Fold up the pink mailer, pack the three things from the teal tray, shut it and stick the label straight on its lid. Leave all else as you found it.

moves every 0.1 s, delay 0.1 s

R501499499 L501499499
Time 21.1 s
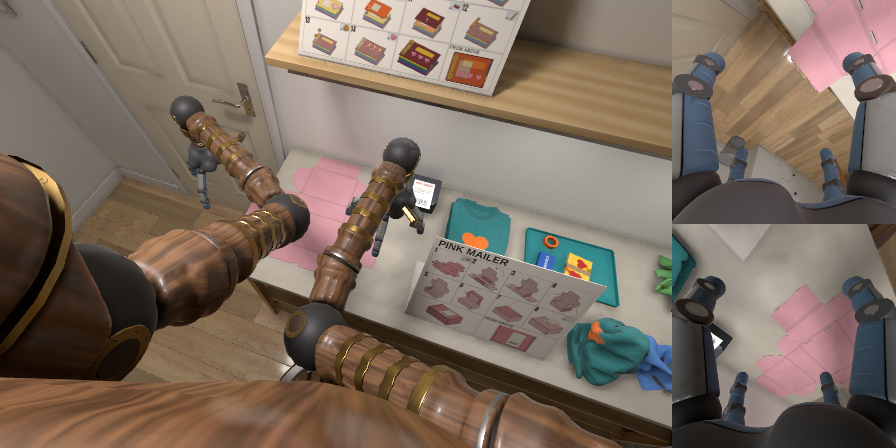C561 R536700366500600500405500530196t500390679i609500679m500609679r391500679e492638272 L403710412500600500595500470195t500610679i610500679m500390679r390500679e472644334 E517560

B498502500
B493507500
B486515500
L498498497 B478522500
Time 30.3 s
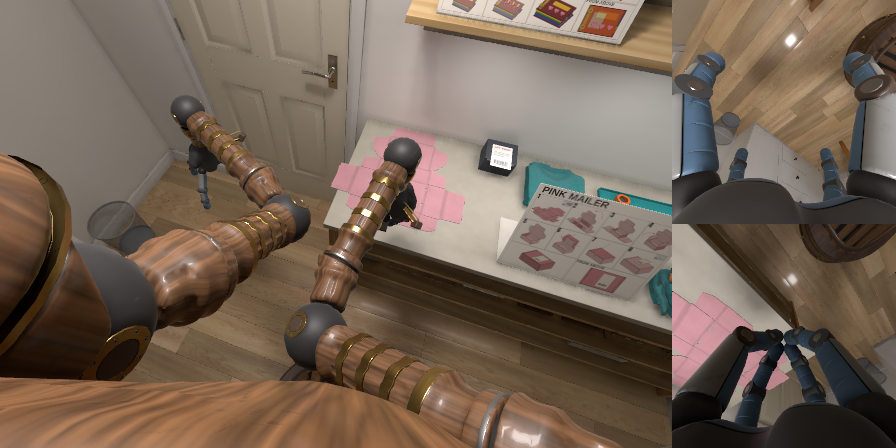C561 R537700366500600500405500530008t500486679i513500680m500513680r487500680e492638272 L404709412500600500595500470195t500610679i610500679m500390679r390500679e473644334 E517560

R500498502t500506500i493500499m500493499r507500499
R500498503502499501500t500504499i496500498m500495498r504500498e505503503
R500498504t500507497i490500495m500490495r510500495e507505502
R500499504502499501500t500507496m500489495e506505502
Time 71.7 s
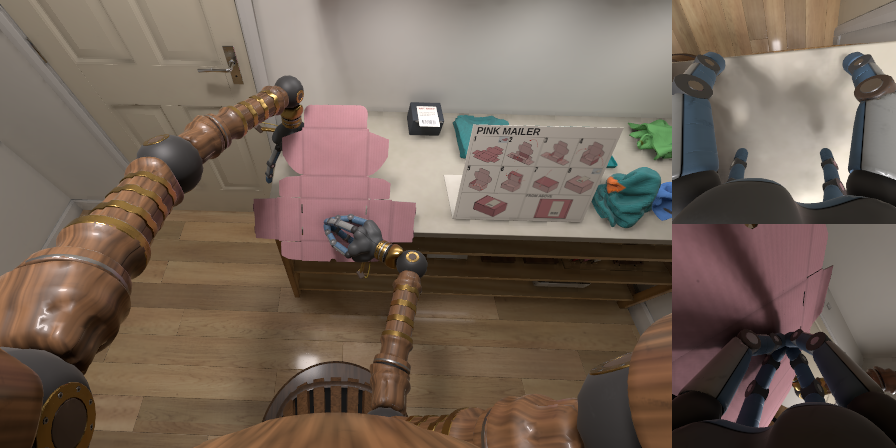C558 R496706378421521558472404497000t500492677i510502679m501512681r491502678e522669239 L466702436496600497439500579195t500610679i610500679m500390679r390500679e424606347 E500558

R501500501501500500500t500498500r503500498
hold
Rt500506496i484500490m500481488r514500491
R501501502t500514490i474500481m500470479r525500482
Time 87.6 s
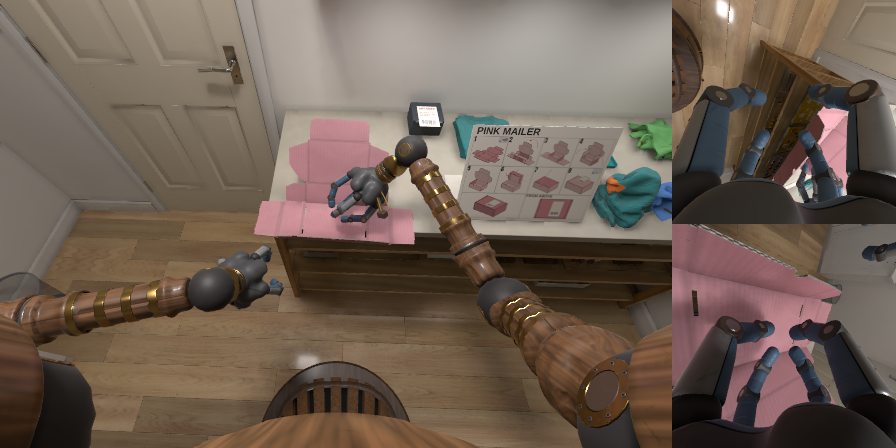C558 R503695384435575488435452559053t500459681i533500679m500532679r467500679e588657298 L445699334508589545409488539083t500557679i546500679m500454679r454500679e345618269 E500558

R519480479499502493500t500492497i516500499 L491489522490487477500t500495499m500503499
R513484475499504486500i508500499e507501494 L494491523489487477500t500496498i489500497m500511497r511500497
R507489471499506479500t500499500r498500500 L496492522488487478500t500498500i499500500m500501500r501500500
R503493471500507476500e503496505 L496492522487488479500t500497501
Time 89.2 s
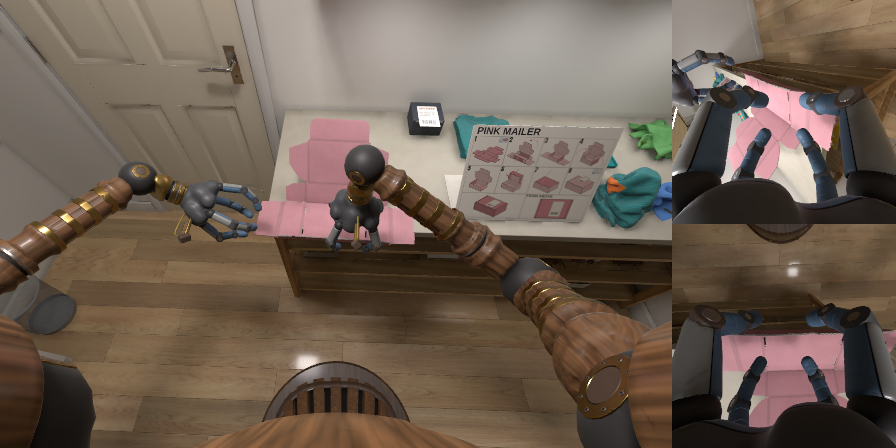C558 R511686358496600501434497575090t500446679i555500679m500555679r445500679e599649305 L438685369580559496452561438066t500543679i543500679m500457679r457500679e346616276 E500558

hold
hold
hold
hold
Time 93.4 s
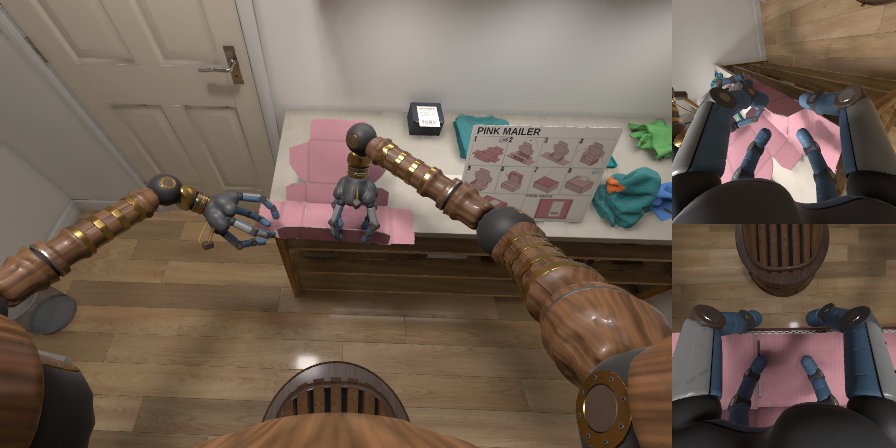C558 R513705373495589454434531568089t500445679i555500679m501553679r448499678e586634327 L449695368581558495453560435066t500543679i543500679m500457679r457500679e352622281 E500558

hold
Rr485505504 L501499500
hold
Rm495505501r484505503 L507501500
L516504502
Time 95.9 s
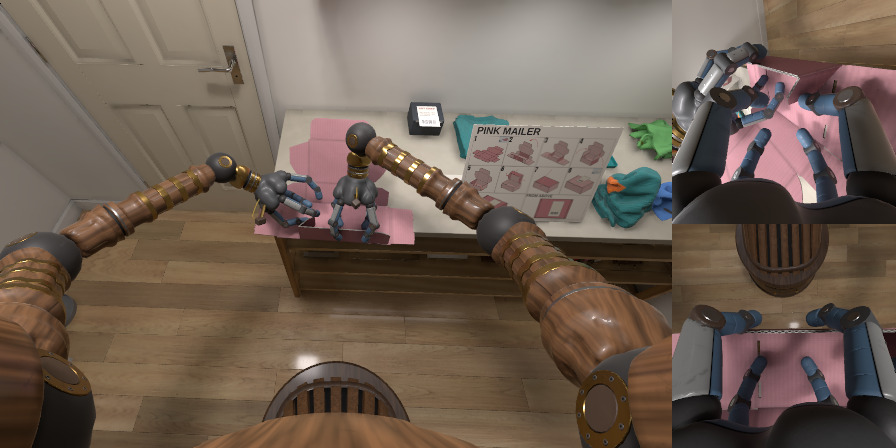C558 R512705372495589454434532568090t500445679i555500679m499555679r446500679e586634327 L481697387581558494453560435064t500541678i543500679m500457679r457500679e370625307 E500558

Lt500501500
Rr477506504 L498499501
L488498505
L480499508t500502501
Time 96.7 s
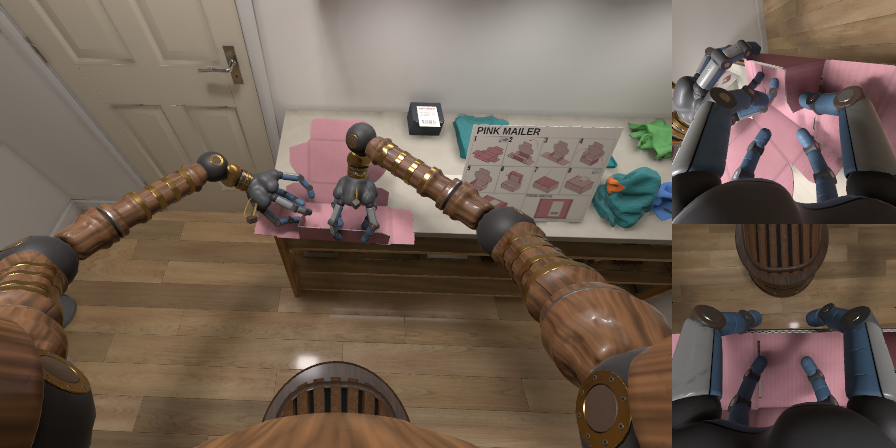C558 R512705372495589454434532569090t500445679i555500679m499555679r447500679e586634327 L472696389582558494453560435066t500543679i543500679m500457679r457500679e368624305 E500558

Rr475506503 L469499503e494497495
L476499502e496497498
L484501503503503503500
Rr475506503 L488503506508508507500
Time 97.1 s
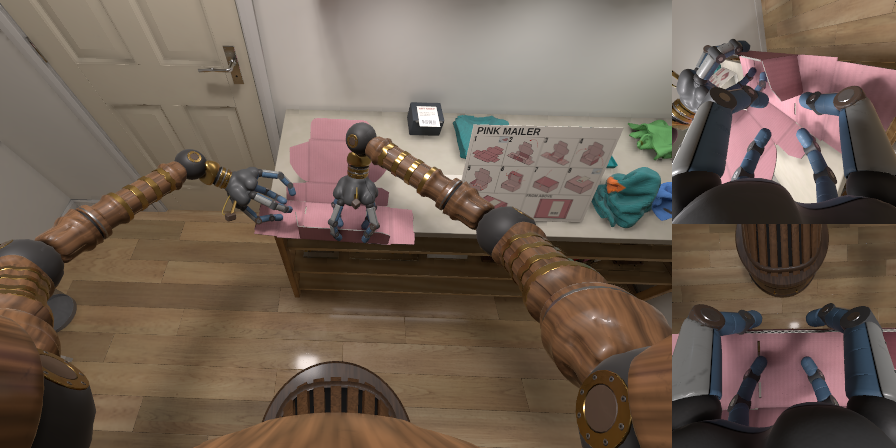C558 R513705373495589454435532569090t500445678i555500679m499555679r446500679e586634327 L458696390582557494453560435066t500543679i543500679m500457679r457500679e365623302 E500558

Rr474506503 L490506509513513510500
Rm501507501 L490507511515516512500
L490506515514516512500
Rt500500501m501506502 L494505520511514510500e514483529
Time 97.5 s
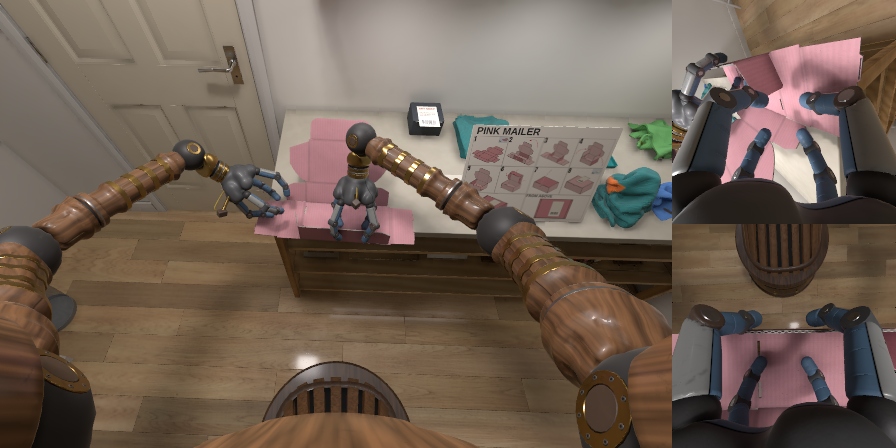C558 R513705372495589454434532569090t500446678i555500679m500555679r446500679e586634327 L452699394572569491435562456066t500543679i543500679m500457679r457500679e365618308 E500558

Rr473506503 L499504524507509507500e519487529
L505503525e522494525
L509501522
L513500517
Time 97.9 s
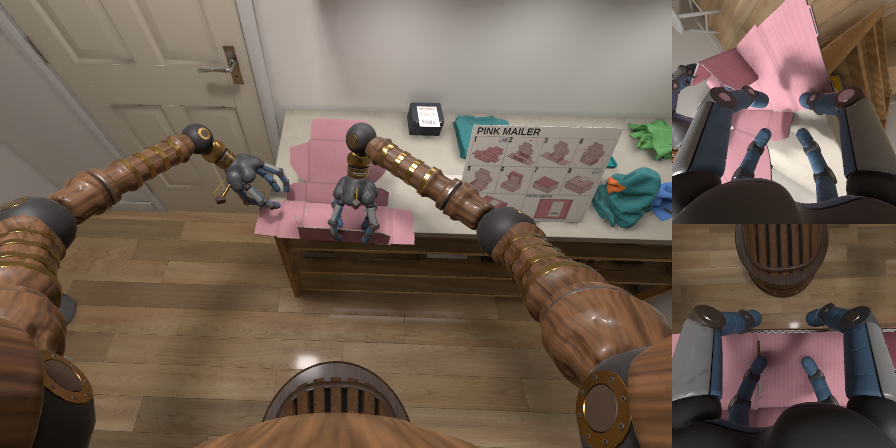C558 R512705372494589454435532569091t500445679i555500679m500555679r446500679e586634327 L451701404564576490424559473066t500543679i543500679m500457679r457500679e372613319 E500558

Rr472506503 L515500510
L517500501
Rt500501499 L515500493
L513500488
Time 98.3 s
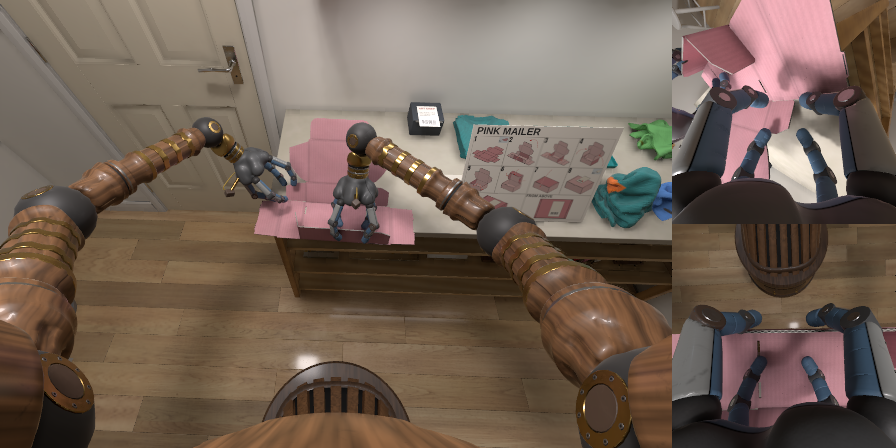C558 R512705372494588454435532569091t500445679i555500679m500555679r446500679e586634327 L457702409563577490424559472066t500543679i543500679m500457679r457500679e378613323 E500558

Rt500501499m500505501r471506503 L509500485e494500495
Rt500501500 L505500482
L502499480
L503499480
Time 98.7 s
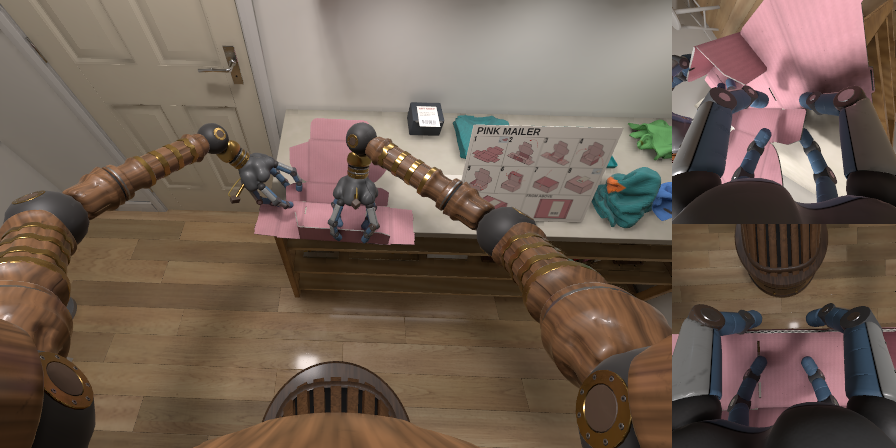C558 R512705372494589454435532569091t500445678i555500679m500555679r446500679e586634327 L460702403563577490424559472066t500543679i543500679m500457679r457500679e374613320 E500558

Rr471506503 L505500480500501500500
L508499481
Rr470506503 L511498483499500500500r502500499e495500495
L514497485498498499500e497499497
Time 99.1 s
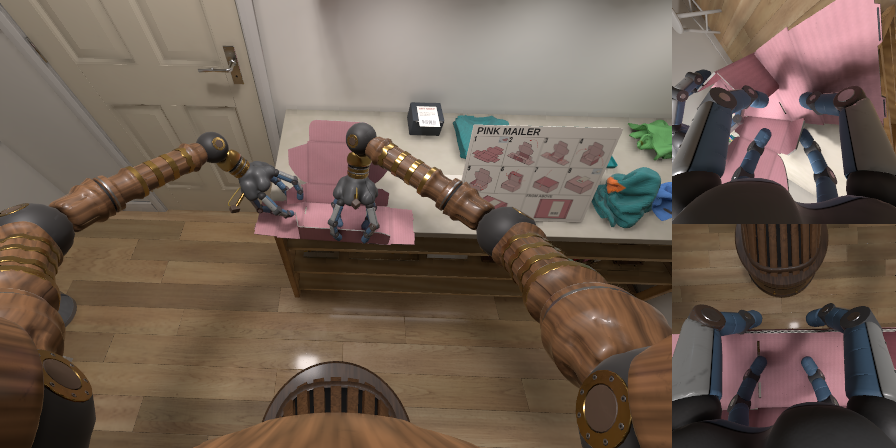C558 R512705372494589454435532569090t500445679i555500679m500555679r446500679e586634327 L462702394563577490424559473066t500543679i543500679m500457679r456500679e369615315 E500558

Rm501504501 L515495488495494497500r502500499
L516494493491488493500r502500499
L517493495489484491500
L518493497488485491500
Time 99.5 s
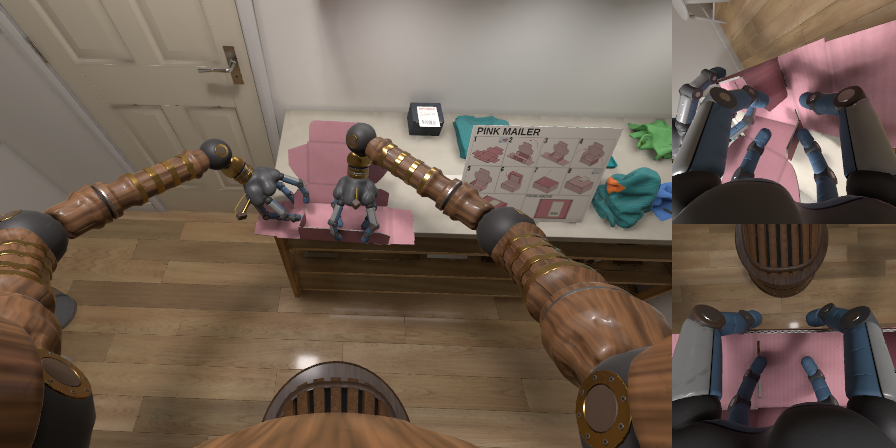C558 R512705372494589454435532569090t500445679i555500679m500555679r446500679e586634327 L468700390568573491430560461066t500543679i543501679m500457679r457501679e368617312 E500558

L519495498491489493500i500499500e505511496
Rr469506502 L520498498496495496500r502499500e507506502
L516499498
hold
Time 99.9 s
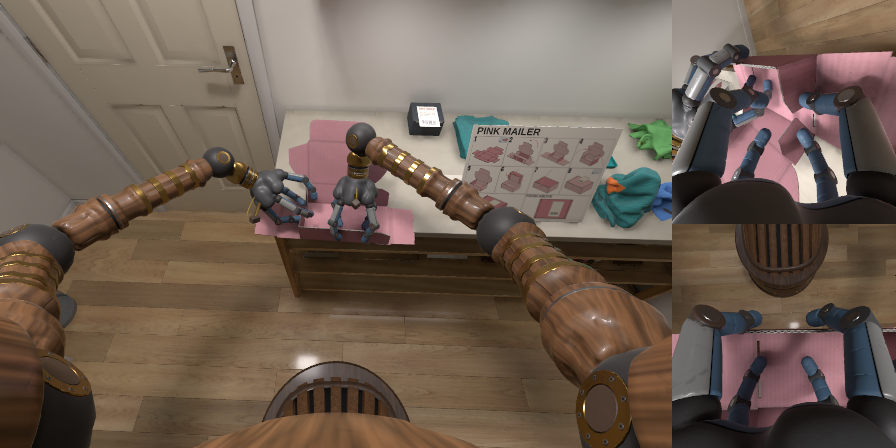C558 R513705372495589454435532569090t500445679i555500679m500555679r446500679e586634327 L476698389576565495444560443067t500543679i543500679m500457679r457501678e369621309 E500558

L503500499500500500500t500499499r501499500
hold
Rm501503501 L501499500r500499500
L503500500
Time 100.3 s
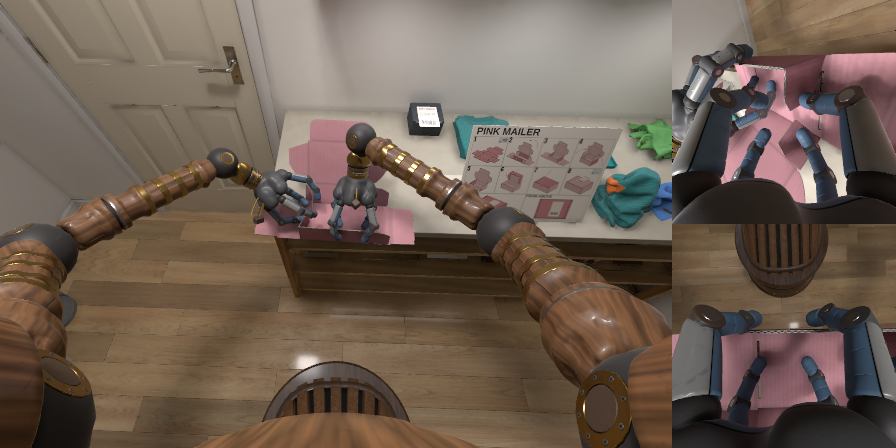C558 R512705372494588454435532569090t500445679i555500679m500555679r445500678e586634327 L478698389576565495445560443066t500543679i543500679m500457679r458500678e369621309 E500558

Rr469507503 L509501501
L515502502
L517503503r499499501
Rm500503500 L514503502
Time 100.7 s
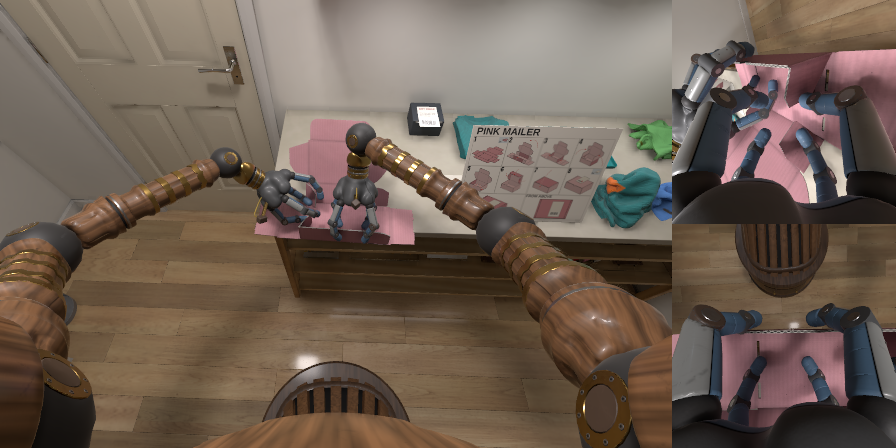C558 R512705372495588454435532569091t500445679i555500679m500555679r445500678e586634327 L481698389576565494445560443066t500543678i543500679m500457679r458500678e371622311 E500558

L507501500t500500501
L498498497r499500500
L487495494e490496494
Rm500502501r468507503 L478493492e485494490
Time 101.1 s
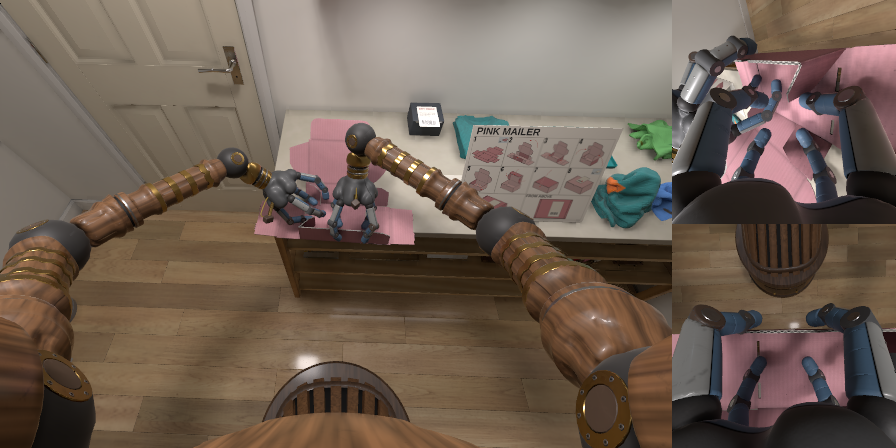C558 R512705372495588454434532568091t500445679i555500679m500556679r445500678e586634327 L484699389576565494445560443066t500543679i543500679m500457679r458499679e373623312 E500558

L473492492e483495486
Rt500500501m500501501 L470492493e484496486
Rr469507503 L467493494e485496486
L468495495e488497487
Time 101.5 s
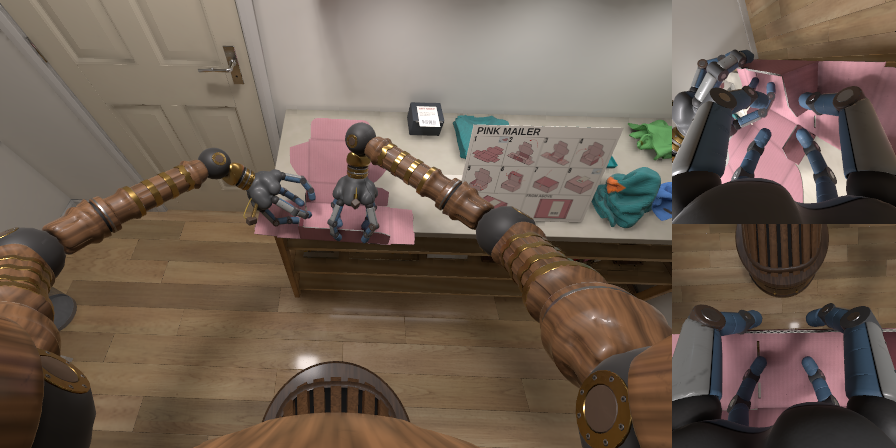C558 R512705372495589454435532569091t500445679i555500679m500556679r445500678e586634328 L472695386576565495445561443066t500543679i543500679m500457679r457499679e365620306 E500558

L474497497e492498490
Rt500501499 L482497498e495498494
Rm499501500 L492498499e498499499
hold
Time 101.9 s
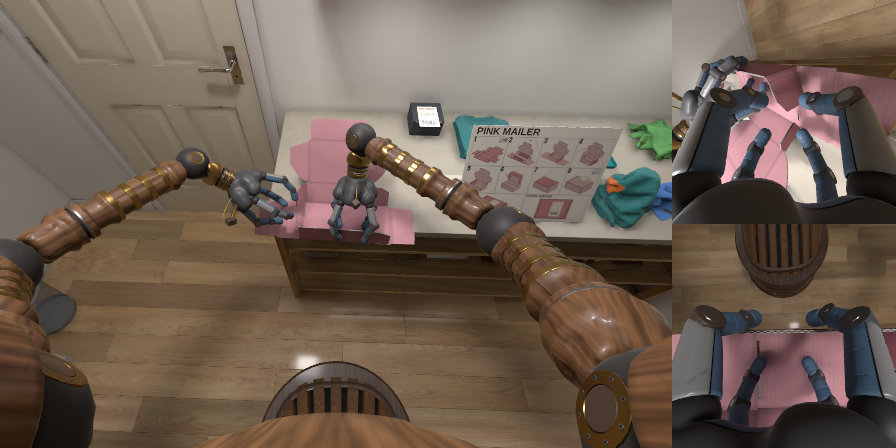C558 R513705373495588454435532569091t500445680i555500679m500556679r445500678e586634328 L460694385576565495445561443066t500543679i543500679m500457679r457499679e360619300 E500558

hold
Rm499500500
L498499497t500503500i503500500m500497500r497501500
L490498491
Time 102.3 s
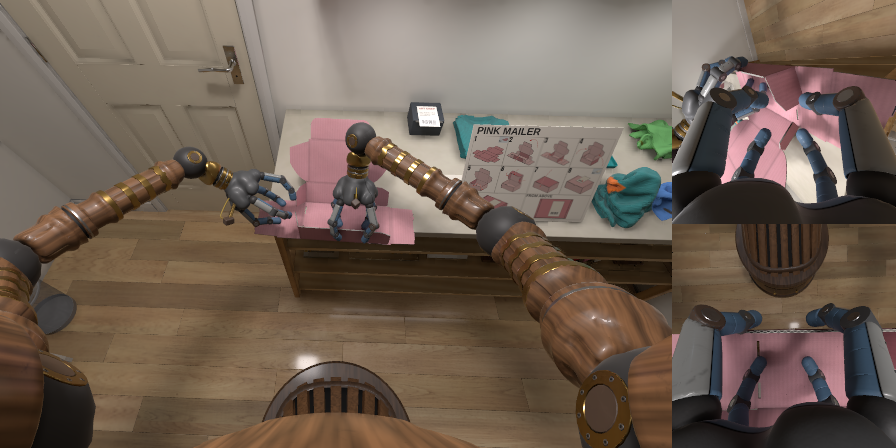C558 R512705372495589454434532568091t500445679i555500679m500556679r445500678e586634327 L460693385576565495445560443066t500543679i543500679m500457679r457499679e360618300 E500558

L481497485
L474496479r499500500e484496477
L469495475e482494473
L467494474e482495471
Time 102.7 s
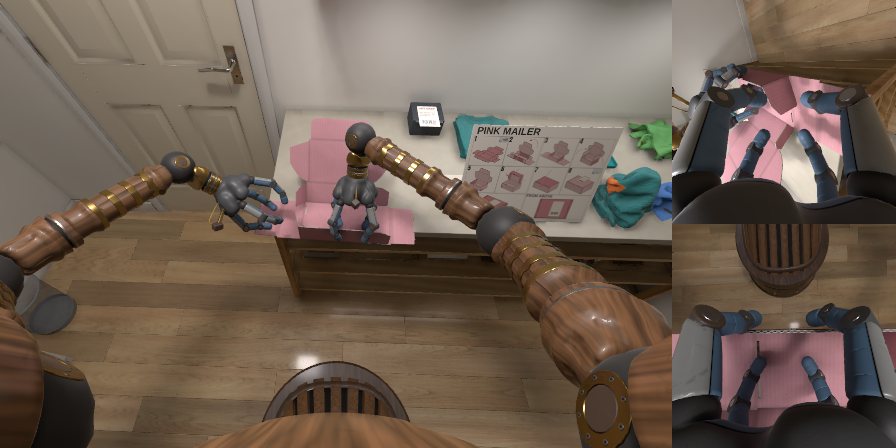C558 R512705372495589454435532568091t500445679i555500679m500555679r445500678e586634327 L452693379576565495445560442071t500545679i545500679m500454679r454500679e354617292 E500558

Rm499499500r470507503 L470495474498498500500e484497469
L477498476495491499500e486499465
L486502478492484498500e489502464
L497505484489479497500e493506465
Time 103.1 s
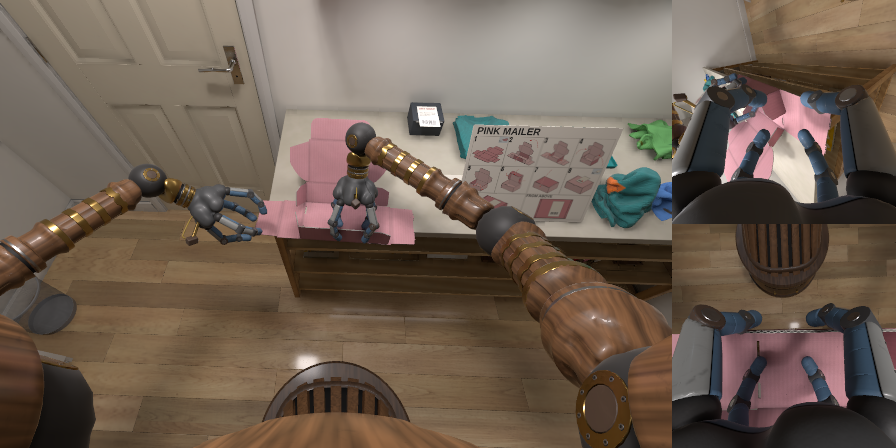C558 R513705373495588454434532568090t500445679i555500679m500555679r445500678e586634328 L439691368577564498449559437072t500545679i546500679m500454679r454500679e346616277 E500558

Rr470508503 L504506489488476495500e496507469
L506508491488475494500
L506511493489478494500
L507516496492484495500
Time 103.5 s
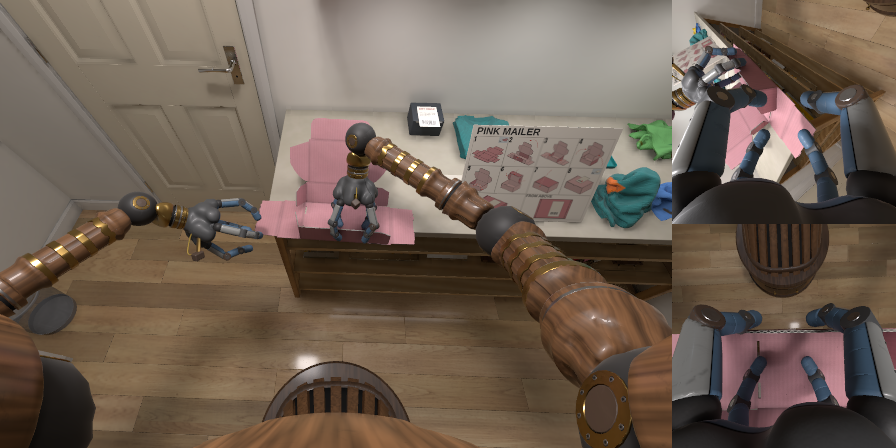C558 R513705373495588454434532568090t500445679i555500679m500555679r445500678e586634328 L438694363579560515479548415072t500545679i546500679m500454679r454500679e344618262 E500558

L506521499495491497500
L506524500498496499500e509514501
L506522502e508511506
L507519505
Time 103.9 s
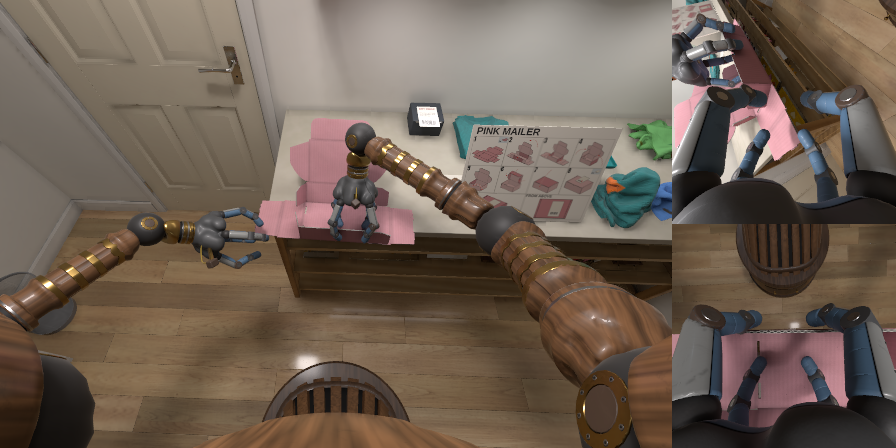C558 R513705373495588454435532568090t500445679i555500679m500554679r445500678e586634328 L441702363579557523497541409072t500545679i546500679m500454679r454500679e347624257 E500558

L506514508
Rm500500501 L505507512
L504501515
L504497516
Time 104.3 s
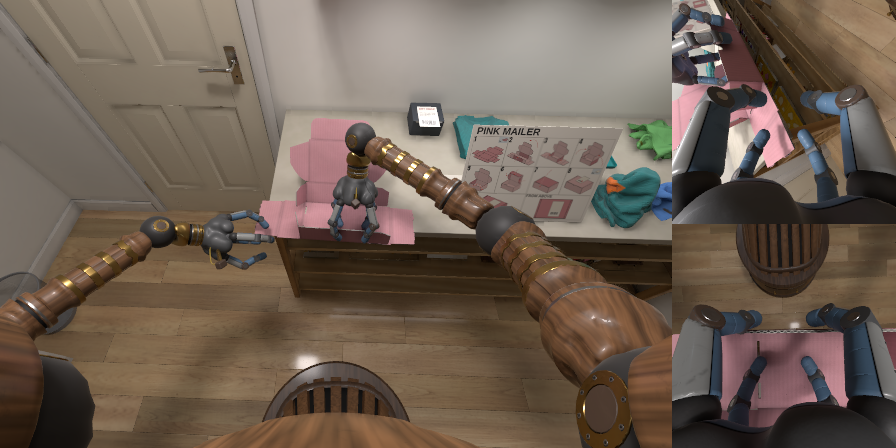C558 R513705373495589454435532568090t500445679i555500679m500554679r445500678e586634328 L443709366579557523497541409072t500545679i546500679m500454679r454500679e350629261 E500558

Rm500501500 L504494514
Rr471507503 L502490507
L501486502e495491505
L501484500500501500500
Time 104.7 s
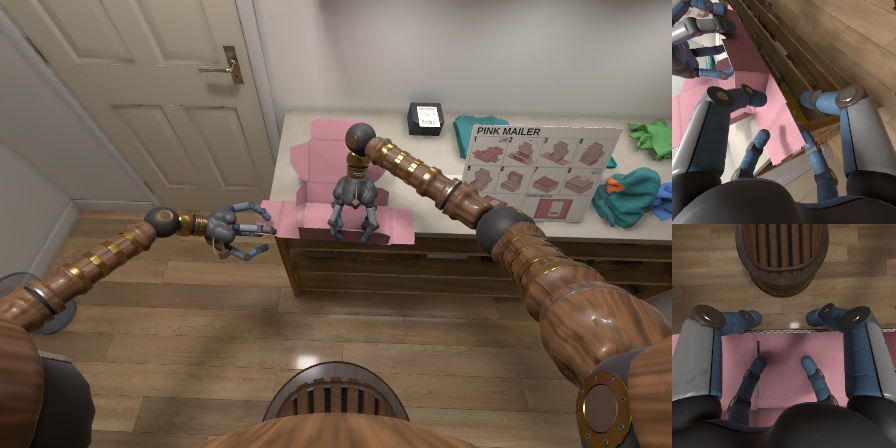C558 R513705373495588454435532569089t500445679i555500679m500554679r446500678e586634328 L444706372579558523496541409072t500545679i546500679m500454679r454500679e351628266 E500558

Rm500502500 L501483500501503500500
L502482500504509501500
L503481499506514502500
Rt500502499 L503482500506515501500
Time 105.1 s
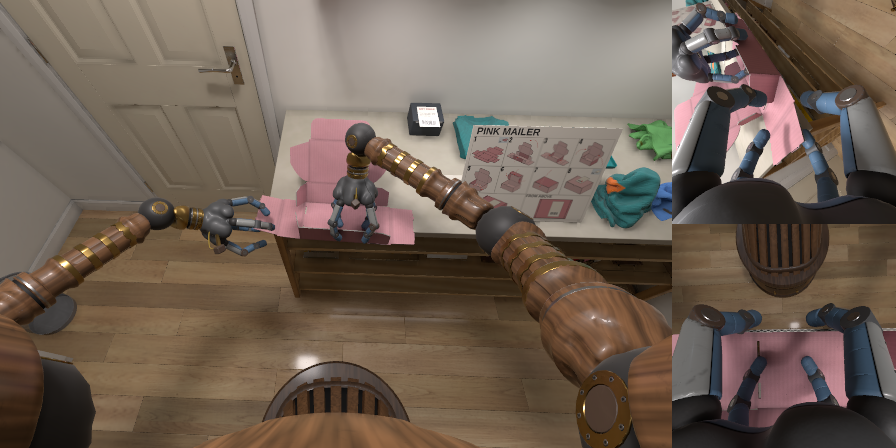C558 R513705373495589454435532569091t500445679i555500679m500555679r445500678e586634328 L444699372579558519490543410072t500545679i546500679m500454679r453501679e349624268 E500558

L504484499506515501500
L506485497508515500500r502498499e501496515
Rt500501500r475506504 L508485496510515500500r503497499
Rt500504499i495500499m500496499r498501501 L509485496511516500500
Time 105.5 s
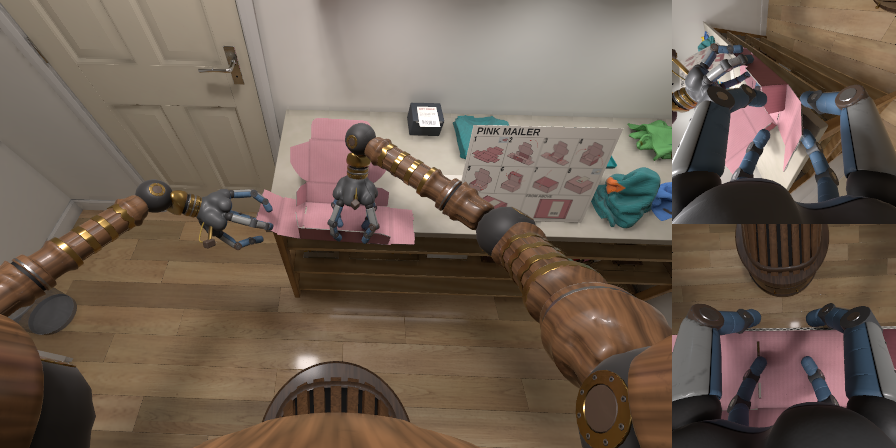C558 R513705373495589454435532569092t500443679i555500679m500554679r445500678e586634328 L446692371582557507470552420072t500545679i546500679m500454679r452502679e349622274 E500558

Rt500508498i491500498m500491498r507500499 L509485496512516500500r504497499
Rt500511498i489500498m499489498r511500498 L508485496512515500500
Ri491500498r509500499 L508487496513515500500r504496499e502497510
Rt500506499i496500499m499499500r502501500 L508491495517515499500e503502503
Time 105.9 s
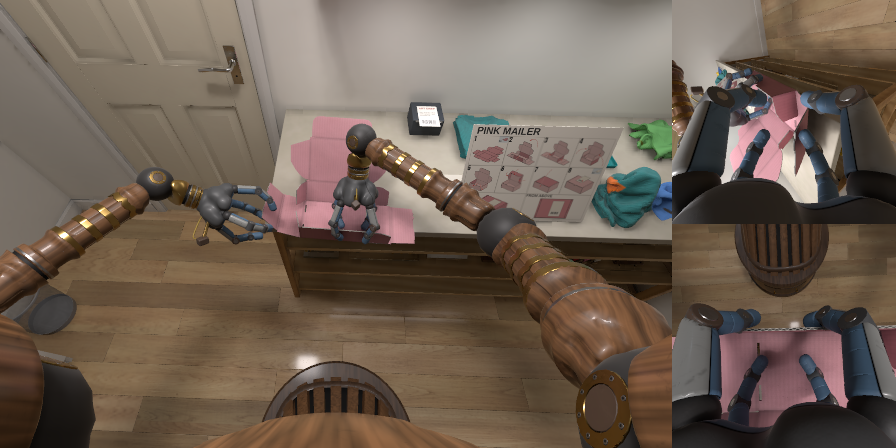C558 R513706372494589454435532569081t500445678i548500677m501546676r453499676e586635327 L449686369582557498453564440072t500545679i546500679m500454679r453501679e349621277 E500558

Rt500504500i498500500m500501502r499501502 L508496493521515497500e506511494
Ri500500501m499502502 L508499493524515497500e508516490
Rt500501501i501500501m499503502r497502503 L509499494524514497500e509517492
L510500496524514497500e509516494
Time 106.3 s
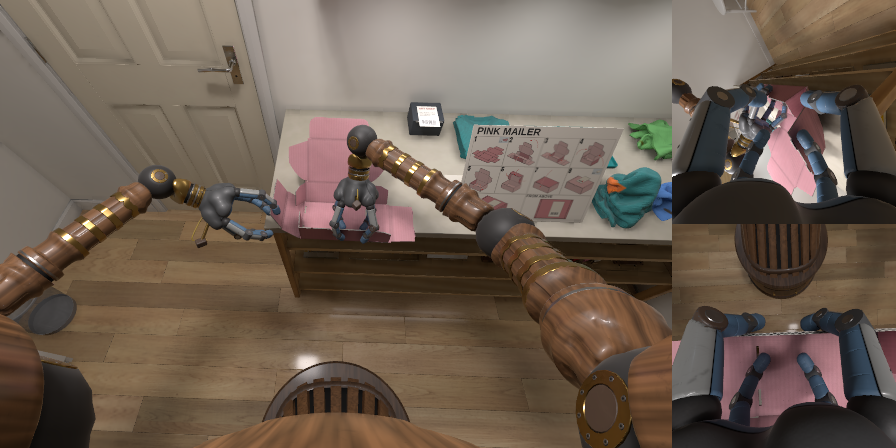C558 R513707372494588453434532568072t500451678i545500677m501542677r457498676e586635326 L452684366583556496445579474072t500545679i546500679m500454679r455499678e351624275 E500558

Rt500495501i507500501m500510502r490502503 L510503498524514497500r501499500e510516496
Rt500501500i500500501m500503501r496501502 L510504499524514498500r500499500
Rt500501500 L511505499524514498500
Ri498500500 L511506501526514497500r499500500
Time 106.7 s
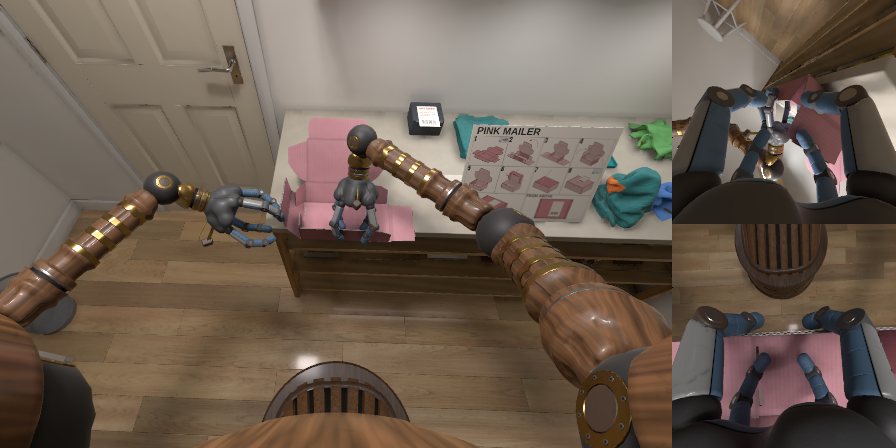C558 R513706372494588452434532568075t500449679i549500678m501544677r457498676e586635327 L455684365584554498447583517072t500545679i546500679m500454679r456499678e355631272 E500558

Rm499503502 L511507503527514497500e515517497
Rr496502502 L512508504527513497500e514516499
L513508505528513498500r499501501e516517500
L513508506529513498500r499501501e518517501
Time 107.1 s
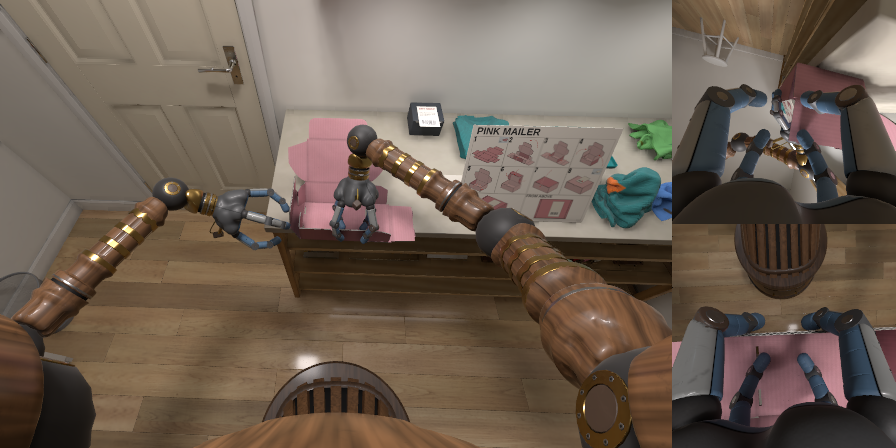C558 R513706372493588452434532568074t500450679i547500678m501543677r457498677e586635327 L460687367587550501459570559072t500545679i546500679m500454679r456499678e361639270 E500558

L512508506526511499500r499501501e516514501
L511505504519506502500e509509498
Rr495502502 L509503501513501504500r499501500e503505494
L508502500511498505500e500503491
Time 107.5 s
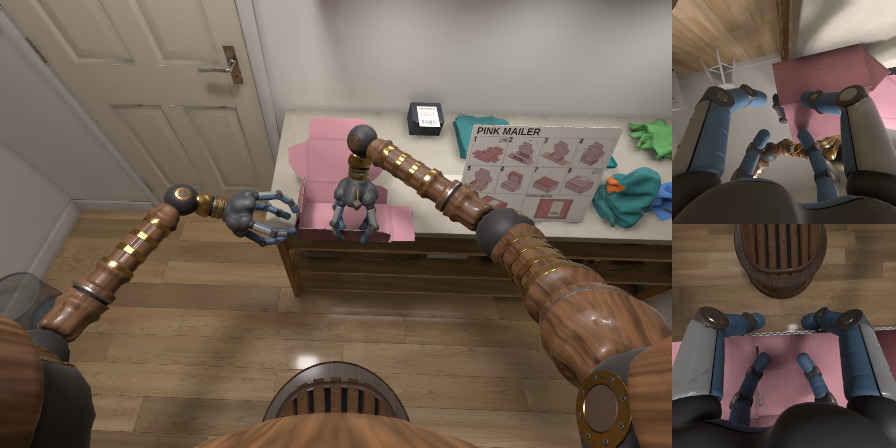C558 R513706372493588452434532568074t500450679i547500678m501543677r457498677e586635327 L465691370588547506471543586072t500545679i546500679m500454679r454499679e367645268 E500558

L508503500511497506500
L508504500511497506500
L508504500511498505500
L507503501511497505500
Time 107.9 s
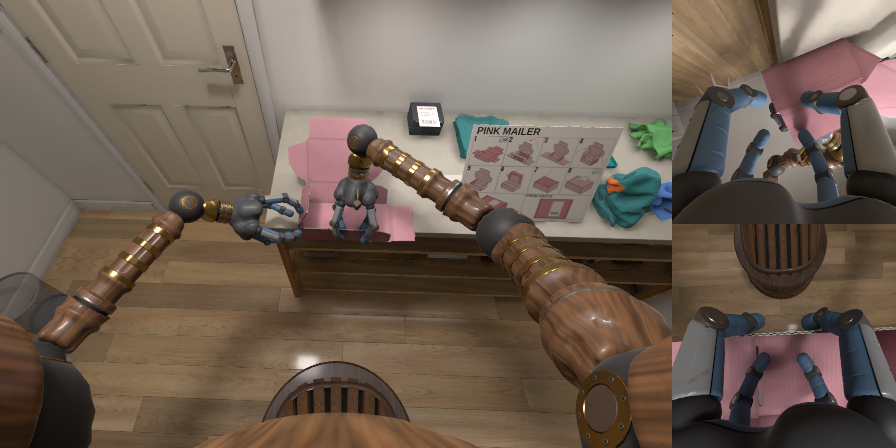C558 R513706372493588453434532568074t500450679i547500678m501543677r457498677e586635327 L468692371583552517466525591072t500545679i546500679m500454679r454500679e367646263 E500558

L506503501511497505500
L505504501510497505500
L504504500509497504500
L503502500
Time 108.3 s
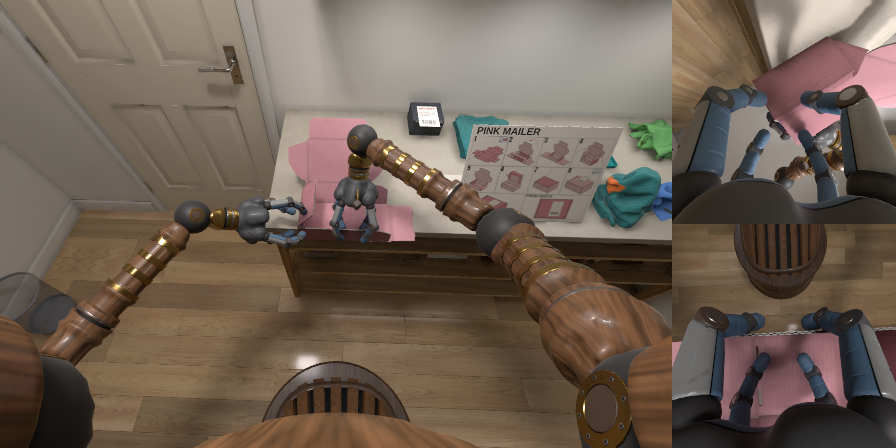C558 R513706372493588453434532568074t500450679i547500678m500543677r457498677e586635327 L470694372579554529461507592072t500545679i546500679m500454679r454500679e368649258 E500558

hold
L502500499500500501500r501500501
hold
hold
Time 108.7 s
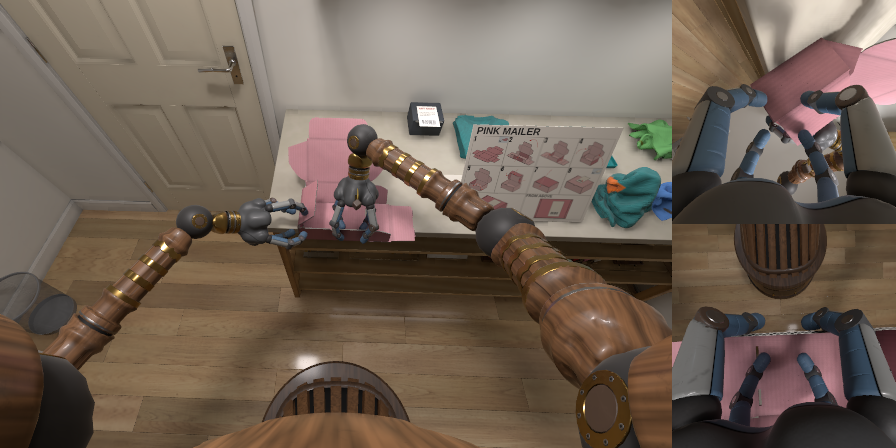C558 R513706372493588452434532568073t500451679i547500678m501543678r457498677e586635327 L470694372578554533460502591072t500545679i546500679m500454679r454500679e369649256 E500558

L503502500505498502500r501500500
L504504501509497504500
L504503503507497504500
L503501506504498503500
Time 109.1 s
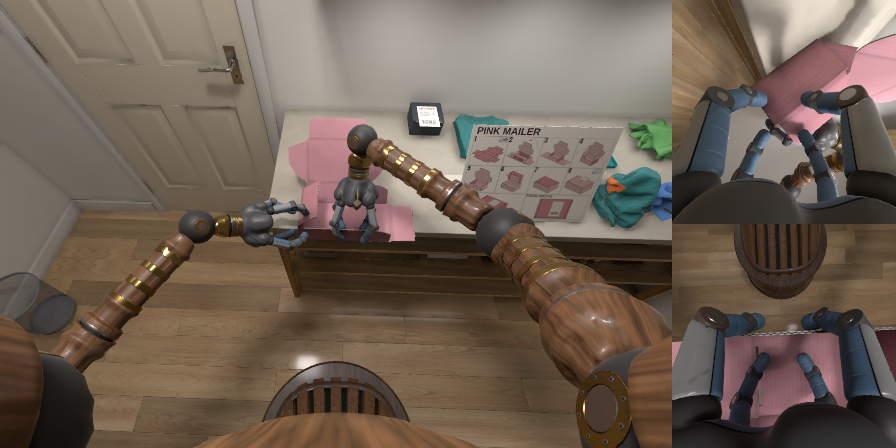C558 R513706372493588453434532568073t500451679i547500678m500543678r457498677e586635327 L471695373575553538458495590072t500545679i546500679m500454679r453500679e370650253 E500558

L503501507502498502500
L503502507502498502500r501501500
L504502503500497504500
L505502500499496506500
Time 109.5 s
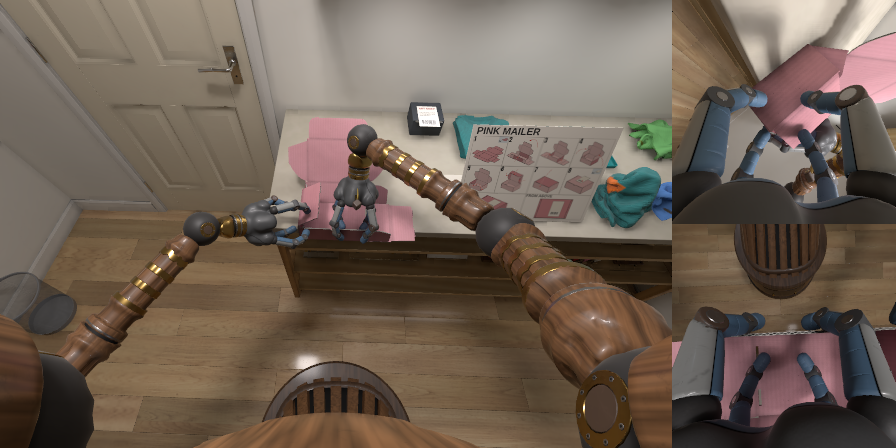C558 R512706372493588452434532568073t500451679i547500678m500543678r457498677e586635327 L471696376573553543455489589072t500545679i546500679m500454679r454500679e371652253 E500558

L505503499498495506500
L504503499498495505500r502500500
L503502499r502500500
Lr502500499
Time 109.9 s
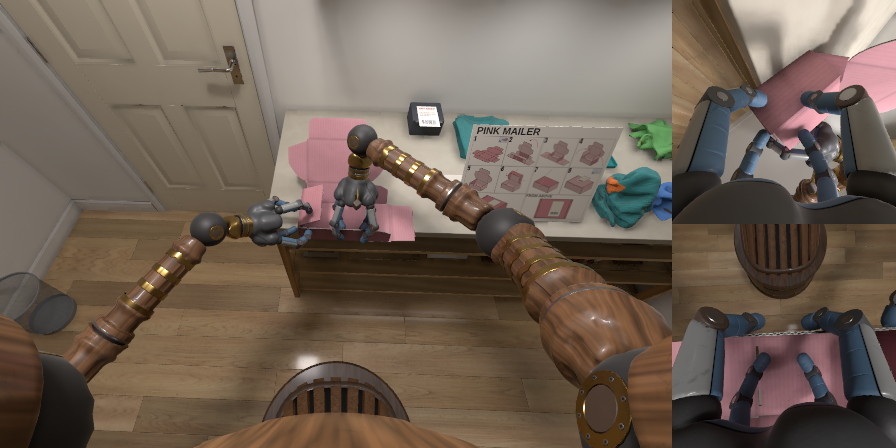C558 R512706372493588453434532568073t500451679i547500678m500543678r457498677e586635327 L472697376566559546451488586072t500545679i546500679m500453679r454500679e374654253 E500558

Lm499501500
hold
R501503497500500500500
R501503495506499500500e509502495 Lm499502500
R501503494513499499500 Lm499502500r502499500
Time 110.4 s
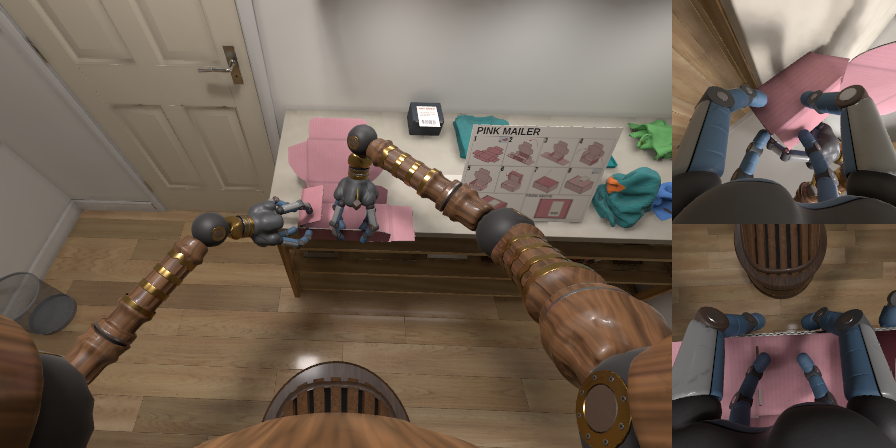C558 R513706372493588453434531568073t500451679i547500678m501543678r457498677e586635327 L472697376565560547450488586072t500545679i546500679m500454679r454500679e374654253 E500558

R501504494516499499500t500499500i504500500m499508501r492502502 Lm500502499
R501503494516499500500t500494500i508500500m499514501r485502502 Lr503499500
R501503495516498500500m499516501r483503502 L501500500500500501500
R501504496516498499500m499513501r483503502
